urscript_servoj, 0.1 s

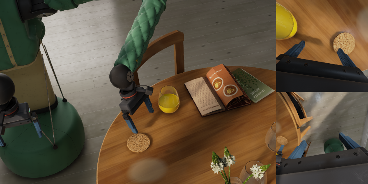R joints 100 12 -86 79 98 -97 68, 826 135 983, 0 0 -100, 0 -100 0, 110. L joints -47 108 34 116 73 -70 89, 692 548 786, 24 24 -94, 71 -71 0, 110. Torso joints 485. Camera 1668 397 1866, -72 11 -69, 23 97 -9
servoj([1.7413, 0.2029, -1.5020, 1.3816, 1.7102, -1.6979, 1.1938]) # right
rq_move(0) # right
servoj([-0.8263, 1.8904, 0.6020, 2.0184, 1.2820, -1.2245, 1.5544]) # left
rq_move(0) # left
set_torso([0.485])

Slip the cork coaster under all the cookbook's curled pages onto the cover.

servoj([1.7408, 0.2033, -1.5021, 1.3811, 1.7101, -1.6976, 1.1929]) # right
servoj([-0.8378, 1.9240, 0.6099, 1.9992, 1.3014, -1.2127, 1.5611]) # left
